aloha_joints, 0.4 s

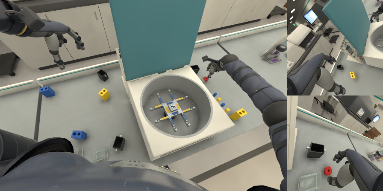R joints 60 28 -67 49 44 -47 37, 734 -289 68, 0 0 -100, 99 -15 0, 52, tips 15 13 124, 24 81 125, 6 81 125, -10 40 66, -21 39 60. L joints 89 92 -62 136 86 -79 39, 392 323 389, 0 0 -100, -99 13 0, 86, tips 15 4 125, 24 -97 125, 6 -97 126, -10 -40 66, -22 -39 59. Torso joints 752. Base. Camera 117 15 669, 51 11 -85, 21 -98 0
[1.550, 1.600, -1.089, 2.373, 1.509, -1.373, 0.674, 0.90, 0.015, 0.004, 0.125, 0.024, -0.097, 0.125, 0.006, -0.097, 0.126, -0.010, -0.040, 0.066, -0.022, -0.039, 0.059, 1.053, 0.486, -1.164, 0.847, 0.762, -0.821, 0.637, 0.55, 0.015, 0.013, 0.124, 0.024, 0.081, 0.125, 0.006, 0.081, 0.125, -0.010, 0.040, 0.066, -0.021, 0.039, 0.060, 0.752, 0.000, 0.000, 0.000]

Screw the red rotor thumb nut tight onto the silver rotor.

[1.541, 1.830, -1.280, 2.348, 1.367, -1.235, 0.678, 0.89, 0.015, 0.005, 0.125, 0.024, -0.097, 0.125, 0.006, -0.097, 0.126, -0.010, -0.040, 0.066, -0.022, -0.040, 0.059, 1.054, 0.487, -1.164, 0.849, 0.762, -0.822, 0.638, 0.55, 0.015, 0.013, 0.124, 0.024, 0.081, 0.125, 0.006, 0.081, 0.125, -0.010, 0.040, 0.066, -0.021, 0.039, 0.060, 0.751, 0.000, 0.000, 0.000]
